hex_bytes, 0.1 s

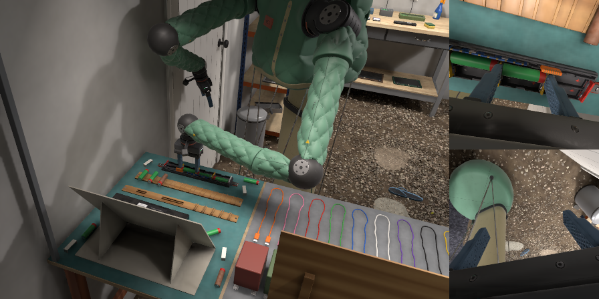R -41 918 1802, 24 96 15, -37 -6 93, 110. L -97 967 1263, 0 100 0, -95 0 32, 64. Base. Camera 1004, 3 57 82, 100 -6 0

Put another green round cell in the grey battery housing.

8008008008008008000008027FE8068027F97FE462800800800
